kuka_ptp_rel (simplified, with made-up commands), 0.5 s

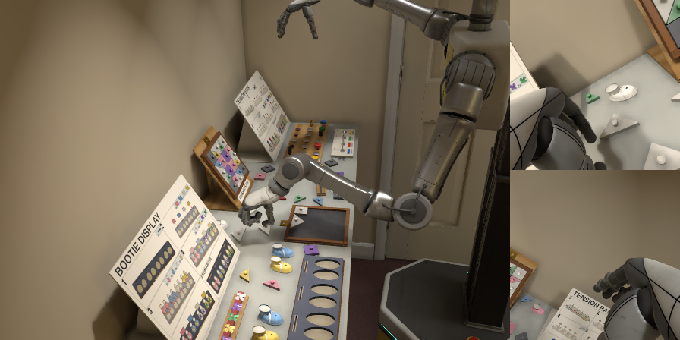R joints 103 43 -55 88 -110 98 -117, 624 -10 518, 5 0 -100, 100 0 5, 104, tips 9 -10 133, 25 112 135, 7 113 135, -11 113 131. L joints 13 34 -1 100 18 -75 29, 627 493 61, 4 0 -100, -94 -33 -4, 15, tips 16 -29 122, 18 -72 124, 6 -47 80, -11 -44 71. Torso joints 768. Camera 194 1583 880, 32 -82 -47, -94 -33 -6

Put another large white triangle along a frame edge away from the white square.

R: PTP_REL {A1 0.17, A2 -0.06, A3 0.02, A4 0.23, A5 0.04, A6 0.20, A7 0.27}
L: PTP_REL {A1 9.51, A2 -7.90, A3 -2.78, A4 -17.05, A5 -16.88, A6 0.06, A7 16.45}
L: GRIP(14.8)
